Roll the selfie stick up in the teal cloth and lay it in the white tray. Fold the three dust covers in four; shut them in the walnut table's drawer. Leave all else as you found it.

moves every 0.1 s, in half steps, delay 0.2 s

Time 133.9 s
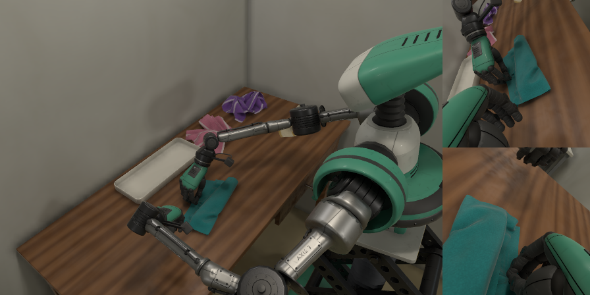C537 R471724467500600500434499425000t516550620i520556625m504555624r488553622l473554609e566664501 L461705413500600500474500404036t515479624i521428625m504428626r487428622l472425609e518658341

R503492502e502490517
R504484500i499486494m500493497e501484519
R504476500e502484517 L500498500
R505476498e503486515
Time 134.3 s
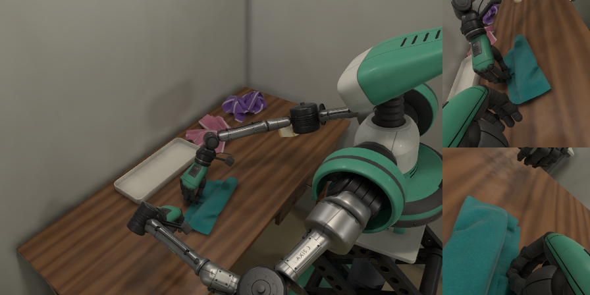C537 R471723467500600500434500425000t516550620i522556625m504555624r488552622l472554609e566663503 L461705413500600500474500404036t515479624i521428625m504428626r487428622l472425609e518658341

R504478497t502514493e501486514
R503480499e502486513
R503478499e502484513
R505478498r500499500e502486513
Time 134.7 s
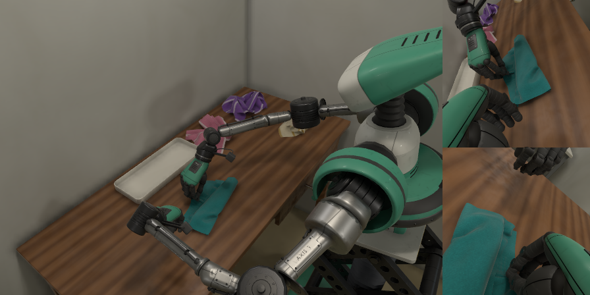C537 R472718467500600500434500425000t516551620i522556625m504554624r488552622l472554609e566660506 L461705413500600500474500404036t515479624i521428625m504428626r487428622l472425609e518658342

R506478497e504490514
R506480497e504492514
R509480496e504492514
R508480498
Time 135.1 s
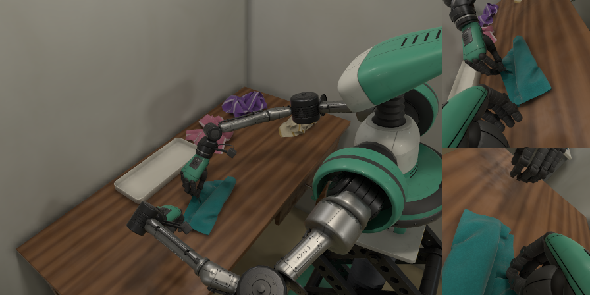C537 R473714466500600500434500425000t516551620i522556625m504554624r488551622l472554609e567657509 L461705413500600500474500404036t515479624i521428625m504428626r487428622l472425609e518658342

R508480498
R509480496
R509480496
R509480496
